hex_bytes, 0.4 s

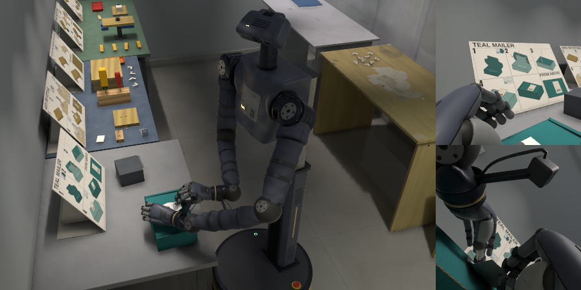R -167 1220 1286, -84 54 4, -53 -82 -22, 0, tips 15 41 124, 21 53 126, 4 53 125, -12 45 121, -28 49 109. L -265 1229 1255, -41 62 67, 86 51 6, 35, tips 19 -24 124, 21 -74 125, 4 -74 125, -12 -75 122, -28 -76 109. Base. Camera 1327, 0 59 81, 100 1 0

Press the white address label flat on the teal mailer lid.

800800800800800800F0D7FE79181080086B80F7FF85A80B80084E7FF80284E7FF8057FD8048008008008F77E88207FF800800800800800800800800800800800800800800800
